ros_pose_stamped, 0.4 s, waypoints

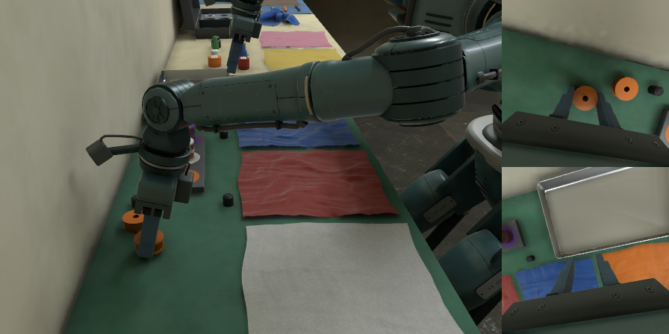R 477 -280 113, 25 0 -97, 1 -100 0, 40. L 605 306 22, 25 0 -97, 1 -100 0, 40. Base. Camera 476 939 449, -3 -89 -45, -100 4 -1
right_pose: {position: {x: 0.4770, y: -0.2796, z: 0.1127}, orientation: {x: -0.992, y: -0.003, z: -0.128, w: 0.002}}
right_gripper: {position: 0.0400}
left_pose: {position: {x: 0.6046, y: 0.3056, z: 0.0218}, orientation: {x: 0.992, y: 0.003, z: 0.125, w: 0.000}}
left_gripper: {position: 0.0400}
base: {forward: 0.0000, left: 0.0000, turn_left: 0.000}

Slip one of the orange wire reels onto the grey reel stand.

right_pose: {position: {x: 0.4772, y: -0.2795, z: 0.1128}, orientation: {x: -0.992, y: -0.003, z: -0.128, w: 0.002}}
left_pose: {position: {x: 0.5987, y: 0.2664, z: 0.0941}, orientation: {x: 0.992, y: 0.003, z: 0.125, w: 0.001}}
left_gripper: {position: 0.0301}
base: {forward: -0.0002, left: 0.0001, turn_left: 0.000}
